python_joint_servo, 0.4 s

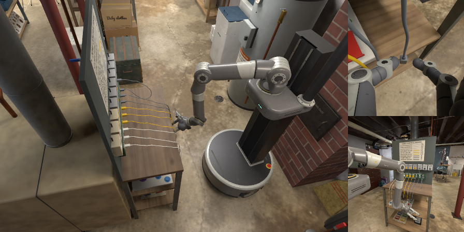R joints 29 96 4 94 32 -67 104, 535 -281 540, 55 -49 -68, -64 -77 3, 26, tips 0 -26 176, 30 125 157, 0 24 178, -30 125 157. Torso joints 816. Base. Camera 893 680 1919, -23 -59 -77, -95 32 3
arm.servo_j([0.507, 1.675, 0.065, 1.635, 0.557, -1.175, 1.817])
arm.gripper.move(0.026)
arm.move_thumb(0.000, -0.026, 0.176)
arm.move_index(0.030, 0.125, 0.157)
arm.move_middle(0.000, 0.024, 0.178)
arm.move_ring(-0.030, 0.125, 0.157)
torso.move(0.816)
base.move(0.000, 0.000, 0.000)

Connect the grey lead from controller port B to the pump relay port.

arm.servo_j([0.497, 1.675, 0.066, 1.613, 0.564, -1.145, 1.797])
arm.gripper.move(0.027)
base.move(0.000, 0.000, 0.001)
